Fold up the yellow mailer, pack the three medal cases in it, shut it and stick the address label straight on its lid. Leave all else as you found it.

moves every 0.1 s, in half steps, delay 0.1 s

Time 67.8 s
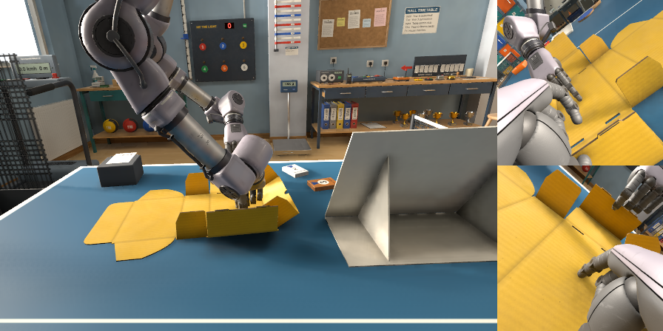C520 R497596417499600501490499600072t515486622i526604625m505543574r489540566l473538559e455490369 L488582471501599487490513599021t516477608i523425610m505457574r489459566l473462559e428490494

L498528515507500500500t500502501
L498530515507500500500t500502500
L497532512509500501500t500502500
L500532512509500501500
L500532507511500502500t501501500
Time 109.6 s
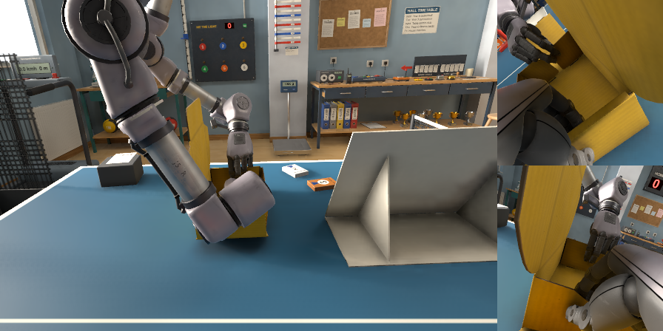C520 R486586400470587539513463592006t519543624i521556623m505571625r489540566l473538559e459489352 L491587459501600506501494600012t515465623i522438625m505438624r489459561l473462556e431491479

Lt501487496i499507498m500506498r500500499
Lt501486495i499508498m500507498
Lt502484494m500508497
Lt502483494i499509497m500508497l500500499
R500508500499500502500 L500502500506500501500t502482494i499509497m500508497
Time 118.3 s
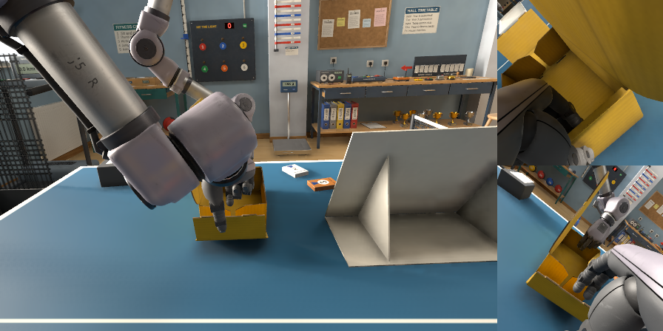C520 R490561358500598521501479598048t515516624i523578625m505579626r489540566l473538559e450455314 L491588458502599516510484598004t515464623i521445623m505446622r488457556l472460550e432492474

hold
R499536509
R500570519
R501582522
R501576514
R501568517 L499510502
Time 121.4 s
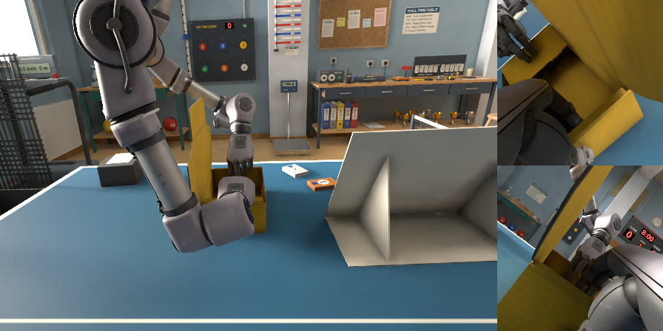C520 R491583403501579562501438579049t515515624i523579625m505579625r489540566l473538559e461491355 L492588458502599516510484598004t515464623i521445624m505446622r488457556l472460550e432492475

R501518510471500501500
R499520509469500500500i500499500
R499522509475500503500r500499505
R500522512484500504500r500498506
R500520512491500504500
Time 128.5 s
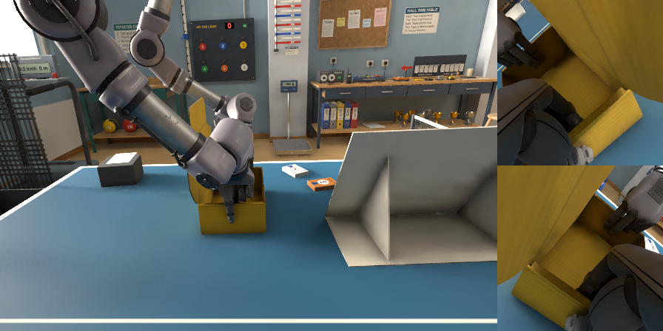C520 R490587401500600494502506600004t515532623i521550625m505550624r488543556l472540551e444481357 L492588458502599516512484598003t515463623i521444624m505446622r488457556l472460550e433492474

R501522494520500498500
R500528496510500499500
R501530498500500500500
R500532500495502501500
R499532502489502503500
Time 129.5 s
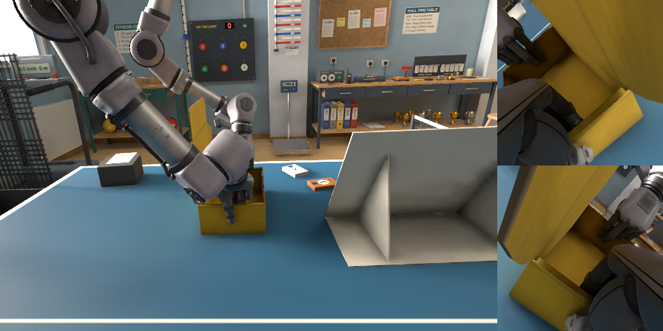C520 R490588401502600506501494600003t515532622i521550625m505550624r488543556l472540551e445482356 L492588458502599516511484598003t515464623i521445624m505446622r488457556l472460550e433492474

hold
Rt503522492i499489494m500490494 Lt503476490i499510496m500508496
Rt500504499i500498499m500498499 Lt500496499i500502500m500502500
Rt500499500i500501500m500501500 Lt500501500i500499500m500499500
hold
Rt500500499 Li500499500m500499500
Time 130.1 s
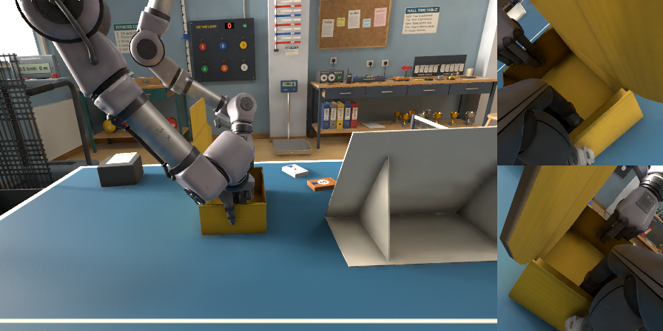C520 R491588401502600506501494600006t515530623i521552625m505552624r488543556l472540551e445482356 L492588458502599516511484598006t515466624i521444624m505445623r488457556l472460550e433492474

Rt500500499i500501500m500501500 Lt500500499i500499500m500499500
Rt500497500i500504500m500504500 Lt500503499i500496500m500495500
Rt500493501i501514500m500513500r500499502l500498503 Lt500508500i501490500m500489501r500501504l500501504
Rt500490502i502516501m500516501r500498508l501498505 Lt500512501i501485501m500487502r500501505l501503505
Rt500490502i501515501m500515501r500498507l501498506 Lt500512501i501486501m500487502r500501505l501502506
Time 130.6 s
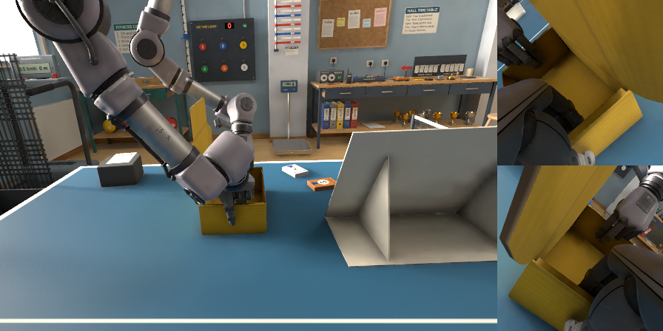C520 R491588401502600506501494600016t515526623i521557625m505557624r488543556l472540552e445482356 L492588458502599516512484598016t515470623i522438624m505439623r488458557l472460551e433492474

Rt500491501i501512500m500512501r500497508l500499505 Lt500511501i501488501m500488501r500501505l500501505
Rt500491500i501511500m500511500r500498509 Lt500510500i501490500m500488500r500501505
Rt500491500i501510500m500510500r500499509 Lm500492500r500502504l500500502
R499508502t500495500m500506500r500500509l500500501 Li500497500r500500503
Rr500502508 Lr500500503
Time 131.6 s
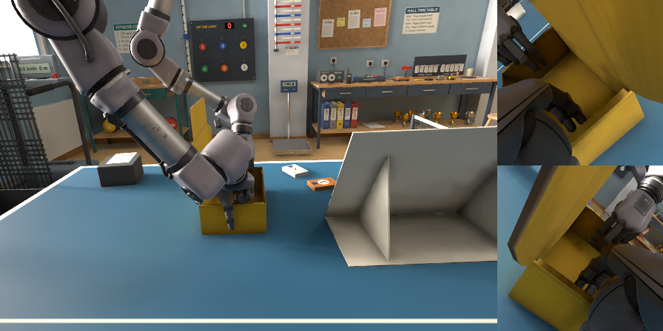C520 R491587401503600507502493600056t515511624i524582626m505582625r489538564l473538559e445481356 L492588458502599516512484598055t515488624i524418625m505418625r489460567l473462559e433492474

R510506503 L510492503
R511498505 L510486503r500500499
R511486505497500505500r500502507 L508476502497498501500
R508466502494500506500 L503458502487492502500
R505448499493500503500r500500499 L500444504480488502500
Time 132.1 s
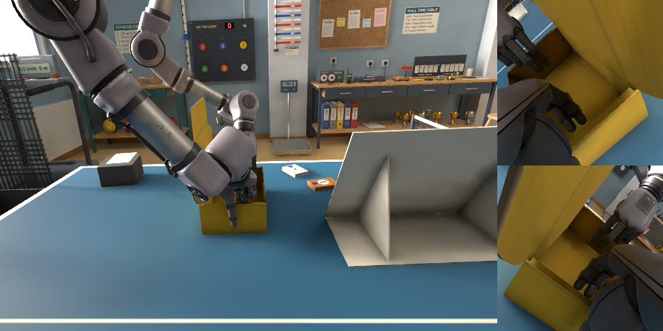C520 R492585401502600506502494600056t515511624i524582626m505582625r489542572l473538559e445481355 L494585458502599515511484598055t515488624i524418625m505418625r489460567l473462559e433492474

R501438494496500502500r500499495 L498438511476488502500
R500434481503500502500r500499495 L499436518473490502500
R497430466516500500500r500498496 L497432531470494503500
R495440462522500502500r500498497 L497442536473498502500
R496468476r500499498 L498468522484498500500
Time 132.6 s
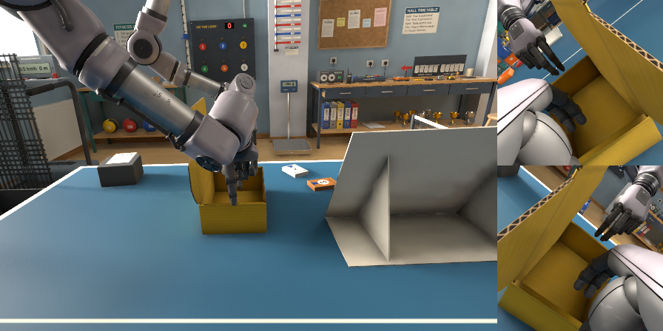C520 R493568398501600508502492600056t515511624i524582626m505582625r489541568l473538559e440473344 L494568461500600493502507600055t515488624i524418625m505418625r489460567l473462559e427490486

hold
R500502500501500498500
L500502500
hold
hold
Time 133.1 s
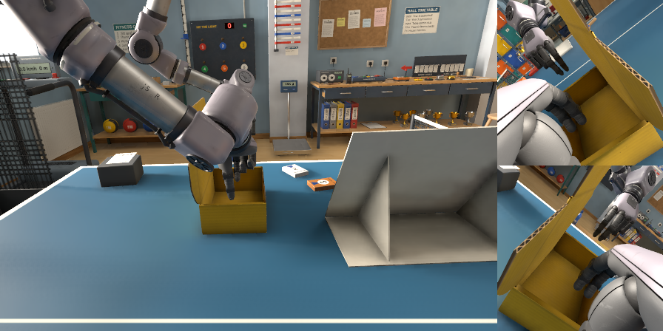C520 R492564395500599514502486599056t515511624i524582626m505582625r489540566l473538559e440470340 L494564464500599486502514599055t515488624i524418625m505418625r489460567l473462559e426489491

R518486467500496500500t500499500i500501500m500501500
R535472435500492500500t500496500i500504500m500505500
R547466416500490500500t500492500i501508500m500508500
R546468420500492500500t500490500i501510500m500510500
R544468424500492500500
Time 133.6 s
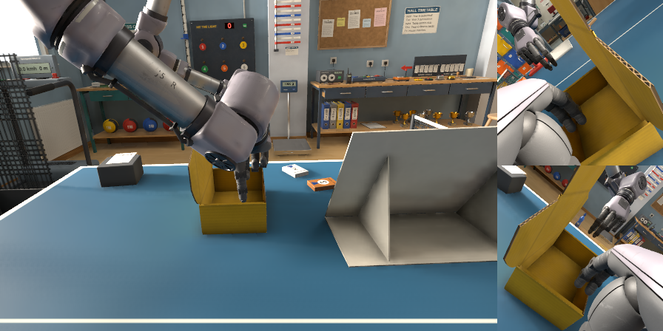C520 R500559382499599514496486599068t515506624i524588626m505588625r489540566l473538559e447467327 L494564464500599486502514599055t515488624i524418625m505418625r489460567l473462559e426489491

R542468423500492500500t500496500m500504500
R543466421500490500500
R542468423498490499500
R543468421498492499500
R540470426500492500500
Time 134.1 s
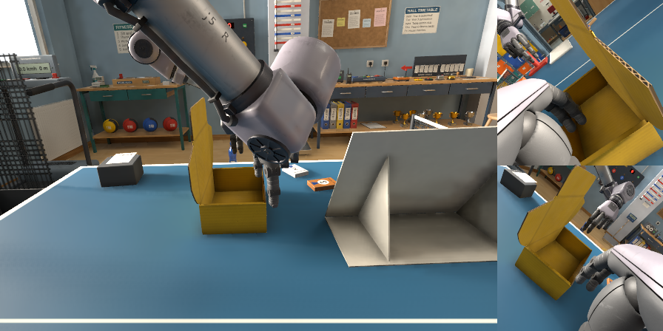C520 R511550361498599514488486598079t515500624i525593626m505594625r489540566l473538559e466454305 L494564464500599486502514599055t515488624i524418625m505418625r489460567l473462559e426489491

R526480453
hold
R499502502498500499500
hold
hold
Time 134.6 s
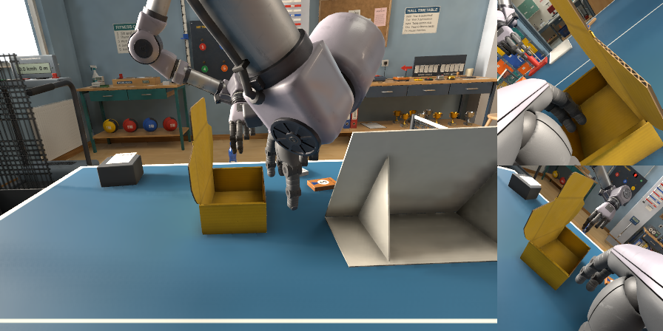C520 R516546353498599514485486598079t515500624i525593626m505594625r489540566l473538559e476446298 L494564464500599486502514599055t515488624i524418625m505418625r489460567l473462559e426489491

B501500499
B505502493
R500500500 B514504482
B525507468
B536509454
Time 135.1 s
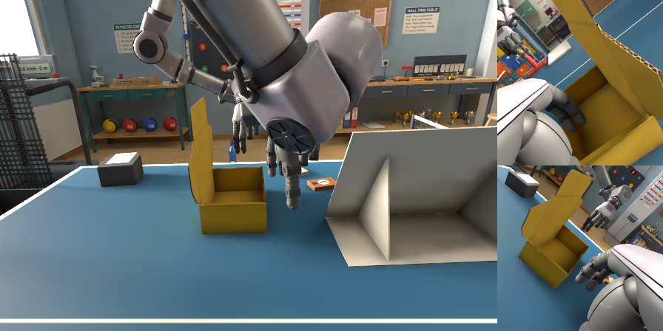C520 R516546353498599514489486598079t515500624i525593626m505594625r489540566l473538559e475446299 L498564465500599486505514599055t515488624i524418625m505418625r489460567l473462559e430489494

B545511444
B551513436
B557514429
B560514424
B560513424
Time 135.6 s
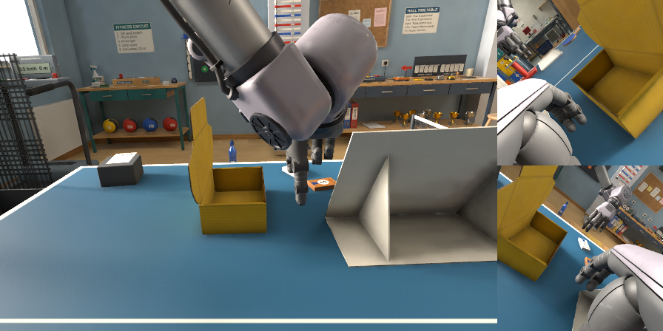C520 R523546357502599514512486598079t515500624i525593626m505594625r489540566l473538559e470446312 L531564469497599487528514595055t515488624i524418625m505418625r489460567l473462559e468489511

B559513425
B558513428
B553513433
B545511443
B536509453
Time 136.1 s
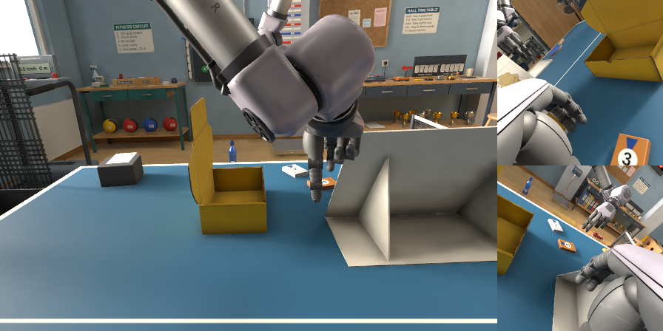C520 R532546357505599513537486592079t515500624i525593626m505594625r489540566l473538559e469446329 L569564464493599488552514584055t515488624i524418625m505418625r489460567l473462559e520489522

B528507464
B518505478
B507502491
hold
hold
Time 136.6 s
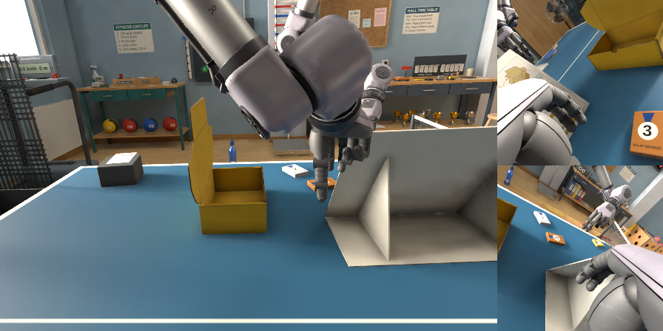C520 R534546357506599512546486588079t515500624i525593626m505594625r489540566l473538559e469446336 L582564460492599489559514579055t515488624i524418625m505418625r489460567l473462559e543489521

hold
hold
hold
L540506527503480502500t500502500i500499500m500498500
L581514552505460503500t500505500i500495500m500495500
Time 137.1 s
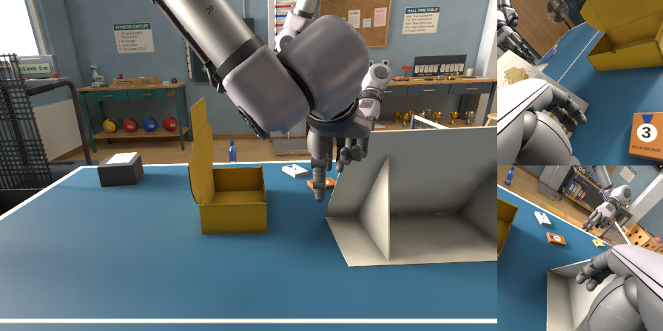C520 R534546357506599512545486588079t515500624i525593626m505594625r489540566l473538559e469446336 L581564460492599488558514580055t515488624i524418625m505418625r489460567l473462559e542489522

L600516566507450504500t500509500i501492500m500492500
L598518562507448504500t500510500i501490500m500490500
L596518561507450504500
L598516562507450504500i500497500
L596516561506450501500
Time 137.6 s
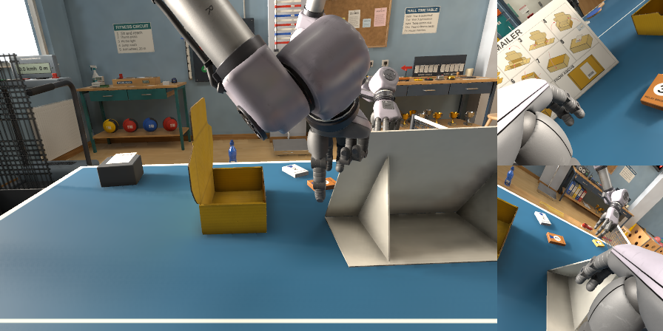C520 R534546357506599512545486588079t515500624i525593626m505594625r489540566l473538559e469446336 L607569477491599491517510598077t514499624i525407625m505407625r489460567l473462559e557486535

L598518562508450502500
L596518561507450504500
L595518560508450502500
L587528558508454502500
L574542548506462501500
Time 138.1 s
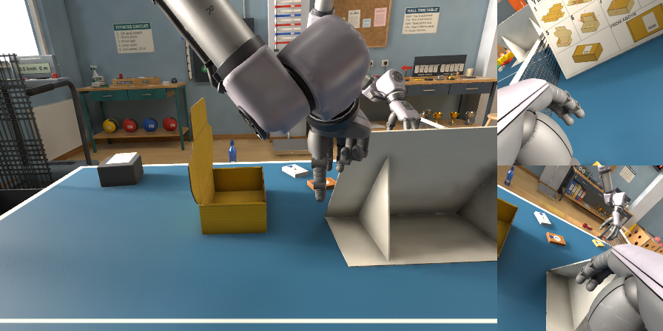C520 R534546357506599512545486588079t515500624i525593626m505594625r489540566l473538559e469446336 L633574494491599493471504596079t514500624i525406625m505406625r489460567l473462559e569485540

L546560528503476499500
L518570509503490499500
L503550499
L499518497
hold
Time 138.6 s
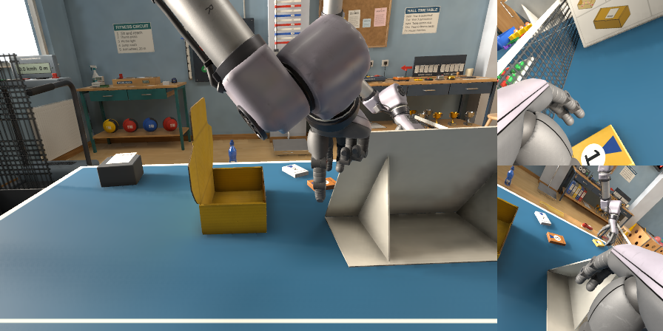C520 R534546357506599512545486588079t515500624i525593626m505594625r489540566l473538559e469446336 L641587499491599494457502590079t514500624i525406625m505406625r489460567l473462559e578490532

L497502501500500500500
hold
hold
L501520503500502500500t501496500i500502500m500502500
L502540504500504500500t501493500i500505500m500505500
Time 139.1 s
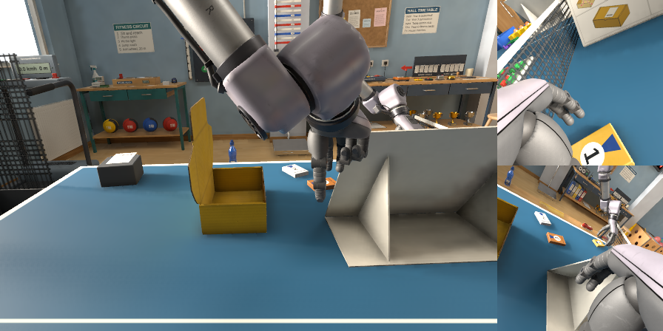C520 R534546357506599512545486588079t515500624i525593626m505594625r489540566l473538559e469446336 L641587499491599494458502591078t514500624i525407625m505406625r489460567l473462559e578490531

L503544499500504500500t500493500m500505500
L501534498t500493500i500505500m500505500
L500520500t500494500i500505500m500505500
L499506502t500495500i500505500m500505500
Lt500495501i500505500m500505501
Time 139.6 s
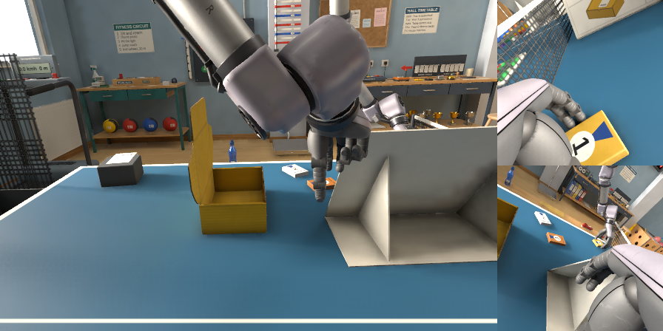C520 R534546357506599512545486588079t515500624i525593626m505594625r489540566l473538559e469446336 L641596499491599494460502591062t515491624i524414625m505413625r489460567l473462559e584493524

Lt500495501i500505500m500505501
Li500505500m500505500
Lt500501500i500499500m500505500
Li500499500m500505500
Li500501500m500501500
Lt500491499i500506500m500503500r500500498l500500499
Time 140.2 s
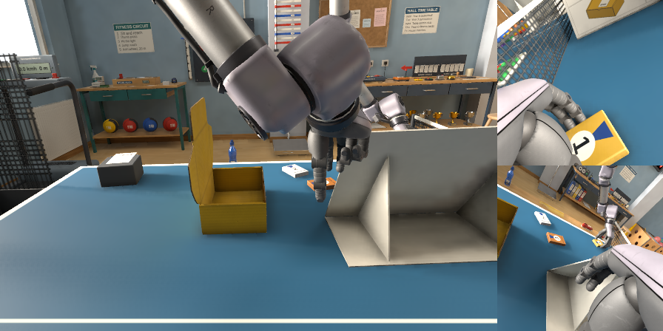C520 R534546357506599512546486588079t515500624i525593626m505594625r489540566l473538559e469446336 L642595499491599494460502591057t515489625i524417625m505418625r489460567l473462559e584493524

Lt501481498i499510499m500507499r500500497l500500497
Lt501476496i499511499m500511498r500500497
Li499511499r500500497l500500498
Lt502476496i499513499m500513498r500500497l500500498
Li499514498r500500497l500500498
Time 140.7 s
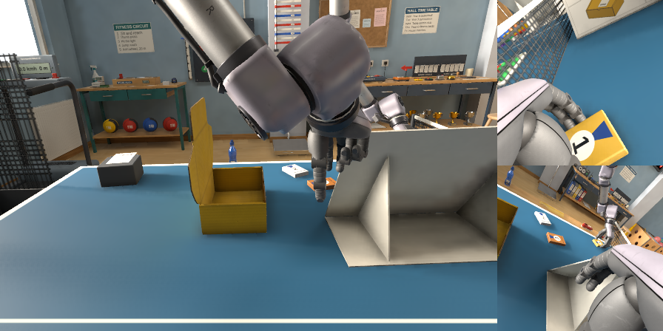C520 R534546357506599512545486588079t515500624i525593626m505594625r489540566l473538559e469446336 L641596499491599494460502591053t515487624i524419625m505419625r489460562l473462556e584493524

Lr500500497l500500498
L499498502
L499480502r500499497l500499498
L499454502
L501422503
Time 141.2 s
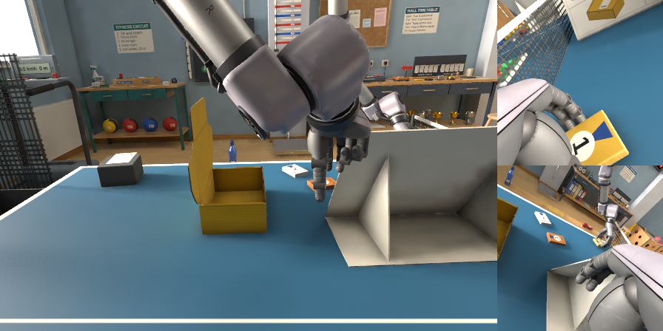C520 R534546357506599512545486588079t515500624i525593626m505594625r489540566l473538559e469446336 L641593499491599495460501591052t515487624i524420625m505420625r488460558l473462553e583492526

L500410500i499512499r500499499l500499499
L500438500
L499476497
L499498497i499513498r500499499l500499499
hold
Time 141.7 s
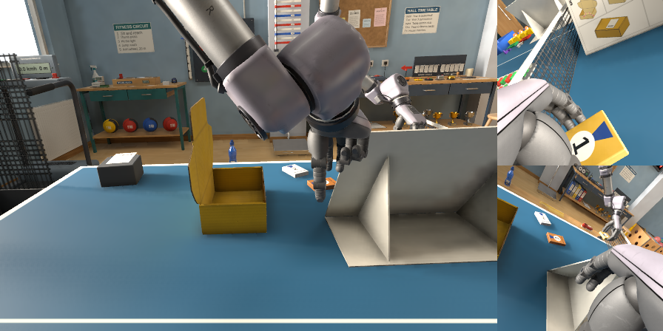C520 R534546357506599512546486588079t515500624i525593626m505594625r489540566l473538559e469446336 L641578499491599495460501591052t515487624i524420626m505419625r488458557l472461552e575486538

B499499500
B494496500
B485491501
B475484502
B465477502
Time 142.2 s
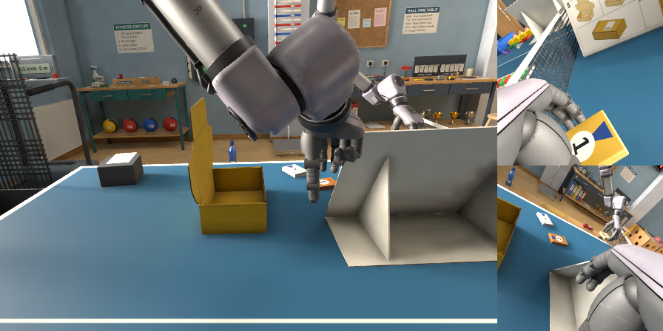C520 R530546356506599512545486588079t515500624i525593626m505594625r489540566l473538559e466446335 L637578499491599494459501591052t515487624i524420625m505420625r488458556l472460551e572486537

B457472502
B450468502
B446466502
B445465502
B446465503
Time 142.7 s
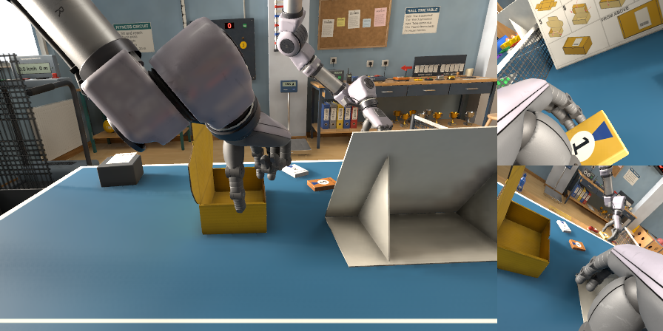C520 R501546351506599512545486588079t515500624i525593626m505594625r489540566l473538559e439446330 L606578494491599494459501591052t515487624i524420625m505420625r488458556l472460551e544486532

B450468503
B453470502
Lt503476496m500512497r500499500 B461475501
B469480501
B479486501
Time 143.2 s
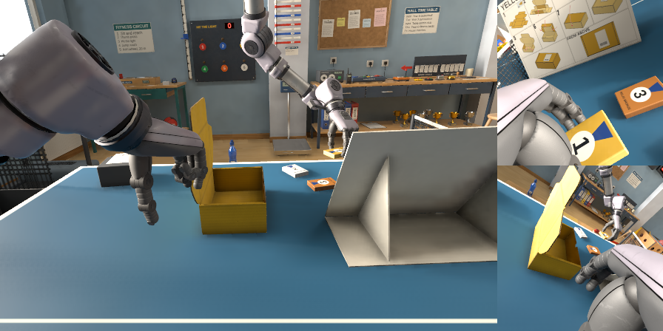C520 R472546345506599512544486589079t515500624i525593626m505594625r489540566l473538559e410446323 L577579489491599494458501591052t515487624i524420625m505420625r488457556l472460551e513486527

B489493501
hold
hold
hold
hold
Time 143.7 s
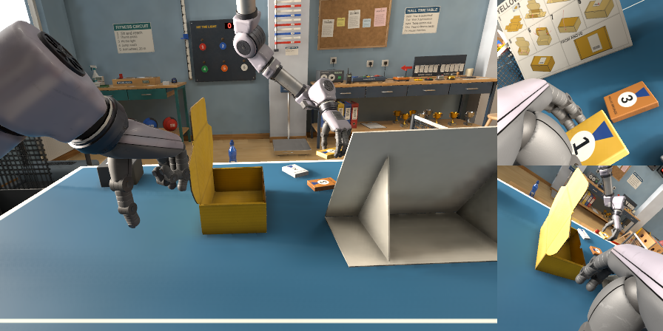C520 R468546344506599512544486589079t515500624i525593626m505594625r489540566l473538559e403446322 L573578488491599494458501591052t515487624i524420625m505420625r488457556l472460551e506486525

hold
hold
L460490473499512502500
L417482447499526502500
L397480435498530503500
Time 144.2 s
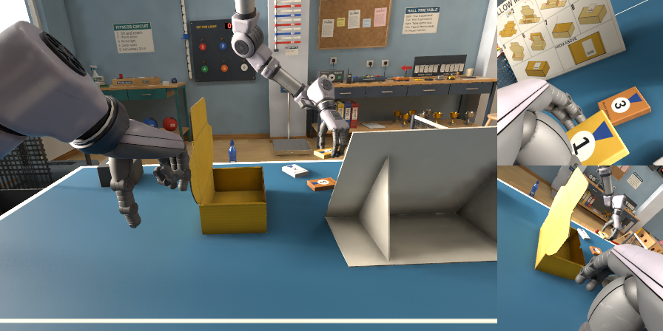C520 R468546344506599512544486589079t515500624i525593626m505594625r489540566l473538559e404446322 L567577485490599495463501593052t515487624i524420625m505420625r488457556l472460551e504486526

L399478436498530503500
L402478438496530502500
L399478436496532502500
L396480437498532503500
L399482439498532503500
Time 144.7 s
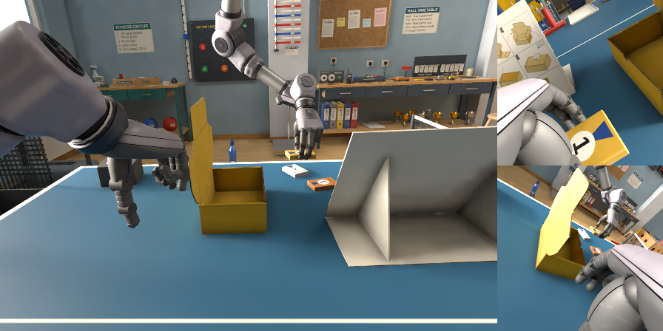C520 R468546344506599512544486589079t515500624i525593626m505594625r489540566l473538559e403446322 L540571467487599496491502600052t515487624i524420625m505420625r488457556l472460551e488485525

L400484441497532501500
L397486442497532501500
L398492445497530501500
L405496449498530499500
L410502455498528499500
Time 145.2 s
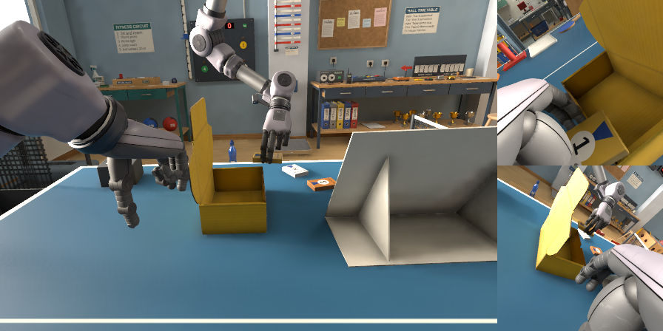C520 R468546344506599512544486589079t515500624i525593626m505594625r489540566l473538559e403446322 L513568452487599499519504598052t515487624i524420625m505420625r488457556l472460551e471485515

L416506458501528498500
L417510459501526498500
L425512461501524498500
L454508476501516498500
L484502492500506500500
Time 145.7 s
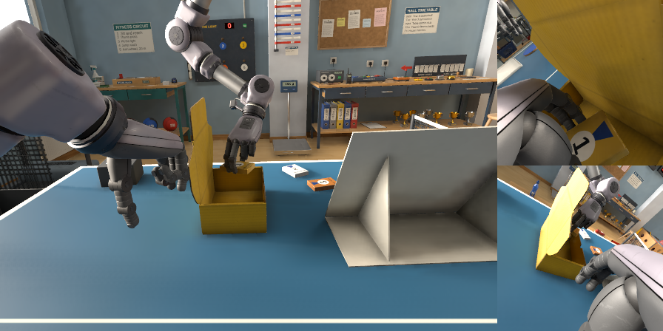C520 R468546344506599512544486589079t515500624i525593626m505594625r489540566l473538559e403446322 L492571442490599503542502591052t515487624i524420625m505420625r488457556l472460551e455482499

hold
hold
hold
hold
L501530498
L501560498500502500500
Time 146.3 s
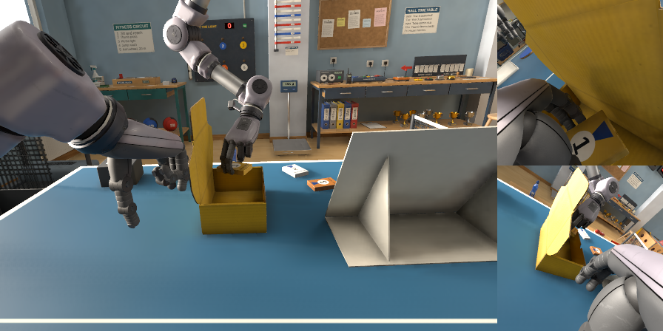C520 R468546344506599512544486589079t515500624i525593626m505594625r489540566l473538559e403446322 L491571442490599503543502590052t515487624i524420625m505420625r488457556l472460551e454482497

L501572498
L500572500
L500564500
L500554500
L500540500
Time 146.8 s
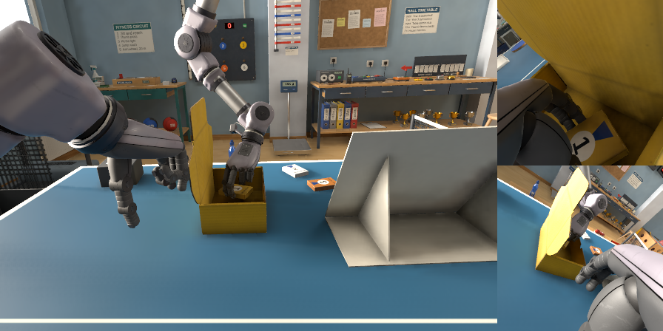C520 R468546344506599512544486589079t515500624i525593626m505594625r489540566l473538559e403446322 L491590441489599503543502590052t515487624i524420625m505420625r488457556l472460551e463488493

L500526500
L500514500
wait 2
Lt501482497i500509499m500509498
Lt500494500i500503500m500503500
Lt500501500i500499500m500499500
hold
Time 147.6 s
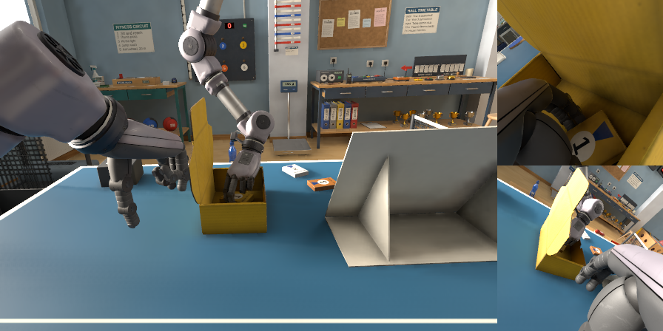C520 R468546344506599512544486589079t515500624i525593626m505594625r489540566l473538559e403446322 L491595441490599503543502590055t515489625i524419626m505420625r488457556l472460551e466490492

Li500499500m500499500
Lt500501500i500499500m500499500
Lt500503500i500497500m500497500
Lt500507500i501494500m500492500r500501503l500501502
Lt500511500i501491500m500488500r500503506l501502505
Lt500514499i501492500m500486500r500503507l501502506
Lt500511499m500489500r500502506l500501505
Lt500503500i500498500m500492500r500500504l500500503
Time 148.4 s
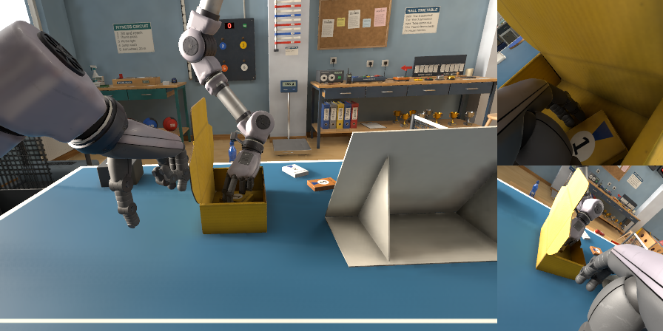C520 R468546344506599512544486589079t515500624i525593626m505594625r489540566l473538559e403446322 L491595441490599503543502590077t515500624i525409626m505407625r489460561l473462556e466490492

Lt500498501l500500502
Lt500496501m500499500
Lt500497500m500501500r500500501
Lm500503500
Lm500505501
Lt500497500i500501500m500502500
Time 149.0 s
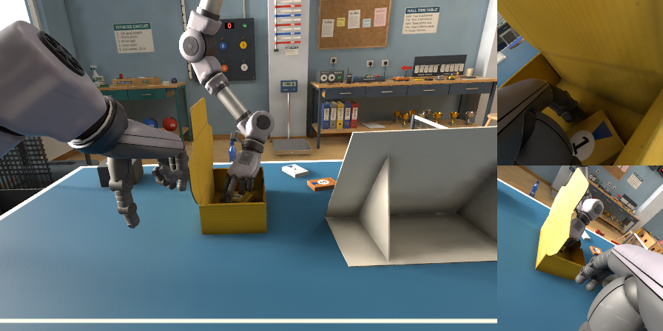C520 R468546344506599512544486589079t515500624i525593626m505594625r489540566l473538559e403446322 L491595441490599503543502590081t515500624i525407626m505402625r489460566l473462559e466491492

L500498500t500488501i500505501m500506501r500500498l500500499
L500484500t500501500i500499500m500504500r500501500l500500501
L500466500r500500501l500500501
L500446500i500497499r500500501
L499430502
L499424502
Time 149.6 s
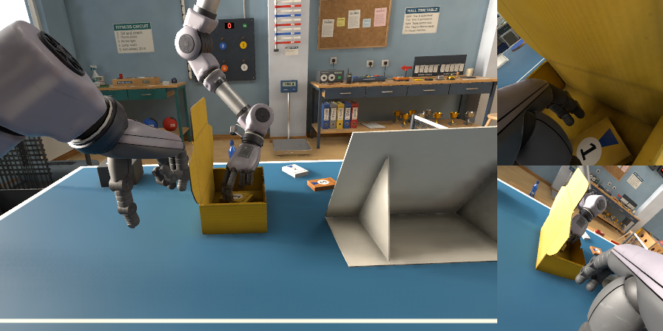C520 R468546344506599512544486589079t515500624i525593626m505594625r489540566l473538559e403446322 L491588441490599503543502590078t515500624i525406626m505407625r489460566l473462560e462488493

L506424506500504500500
L531438538500520500500
L558460573500536500500
L581474594500542500500
L585482594500542500500
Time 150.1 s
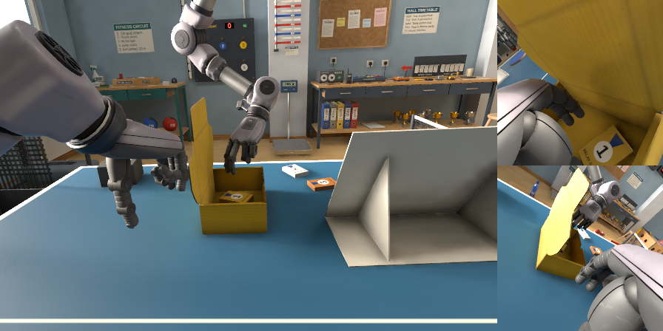C520 R468546344506599512544486589079t515500624i525593626m505594625r489540566l473538559e403446322 L497571449491600504555502583079t515500624i525406625m505407625r489460566l473462560e461485503

L586492590500538500500
L585502587500534500500
L587508584502530501500
L587512581503526499500
L584518577503522499500
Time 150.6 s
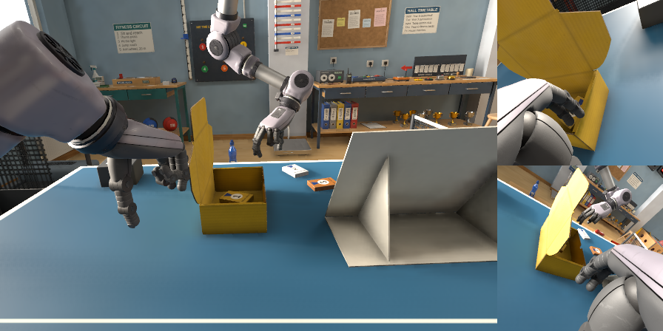C520 R468546344506599512544486589079t515500624i525593626m505594625r489540566l473538559e403446322 L520569473493600506580502560079t515500624i525406625m505407625r489460566l473462560e487488519

L581524575502520501500
L573534565502518501500
L563546555501514498500
L536562534501508498500
L515570514
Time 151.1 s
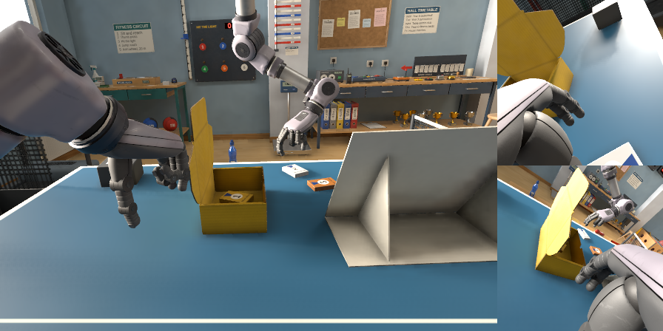C520 R468546344506599512544486589079t515500624i525593626m505594625r489540566l473538559e403446322 L541577492494599508589502546079t515500624i525406625m505407625r489460566l473462560e507489521

L500548500
L498516499501502498500
hold
hold
L500522500t500498500i500503500m500502500
